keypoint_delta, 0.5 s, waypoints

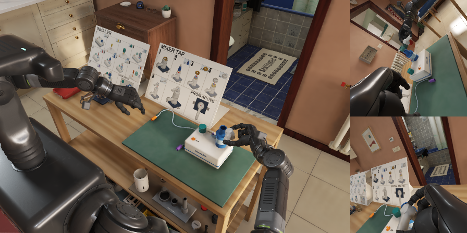R 193 682 669, -75 46 47, 48 -12 87, 34, tips 15 12 124, 15 78 126, 7 45 63, -10 43 56, -22 42 51. L -163 680 793, 30 93 20, -94 25 23, 33, tips 15 -13 124, 15 -80 125, 6 -44 74, -10 -40 66, -22 -39 59. Base. Camera 883, 0 66 75, 100 1 0

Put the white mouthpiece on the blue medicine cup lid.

R497515518490416542483426510t501517498i502481497m500499500r500499500l500500500 L499500500495500500504498498t500500500i500500500m500500498r500499500l500500500 B500500500
